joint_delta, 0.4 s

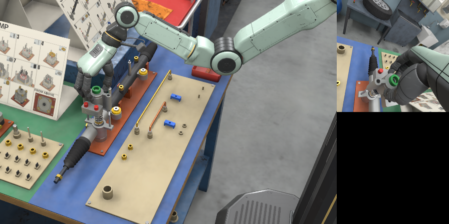R joints -14 41 78 23 -88 -35, 737 257 1119, 2 1 -100, 59 80 2, 37, tips 19 29 148, 31 85 150, 8 85 149, -13 52 67. Torso joints 786. Camera 276 1249 2034, 16 -72 -68, -96 -26 5

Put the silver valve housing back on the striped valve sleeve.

R500497496498503503485t503526493i498487497m500488496r500500500
